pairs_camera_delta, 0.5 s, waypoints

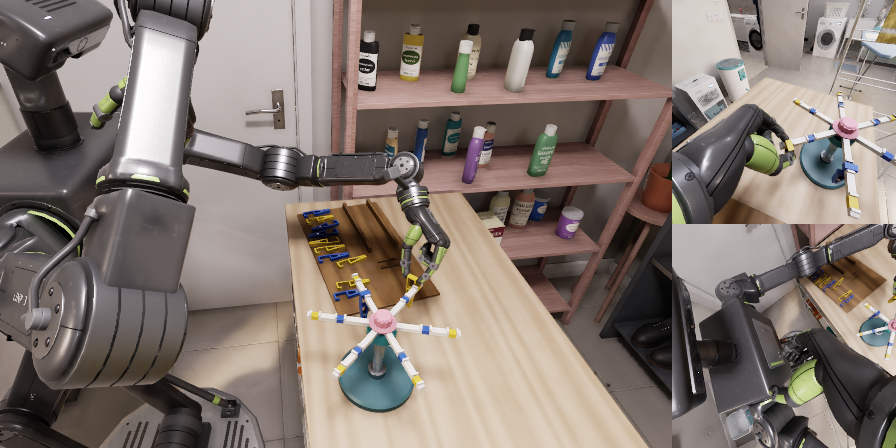R -280 -125 558, -84 45 32, 39 9 91, 49, tips 15 15 124, 21 79 125, 4 79 125, -12 80 122, -27 82 110. L 156 101 848, -35 93 6, -80 -33 50, 7, tips 15 -31 124, 16 -63 125, 7 -44 66, -10 -41 59, -22 -40 54. Base. Camera 759, 2 -81 -59

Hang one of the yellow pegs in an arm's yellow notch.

R: position x=+0 y=+1 z=-1 grip=+1 thumb thumb_x=+0 thumb_y=+0 thumb_z=+0 index index_x=+0 index_y=+0 index_z=+0 middle middle_x=+0 middle_y=+0 middle_z=+0 ring ring_x=+0 ring_y=+0 ring_z=+0 little little_x=+0 little_y=+0 little_z=+0 | L: position x=+11 y=+9 z=-4 rotation rx=+0.1 ry=+0.0 rz=+0.0 grip=-7 thumb thumb_x=+1 thumb_y=-4 thumb_z=-1 index index_x=+1 index_y=+4 index_z=-1 middle middle_x=+0 middle_y=+0 middle_z=+0 ring ring_x=+0 ring_y=+0 ring_z=+0 little little_x=+0 little_y=+0 little_z=+0 | base forward=+0 left=+0 turn_left=+0.0
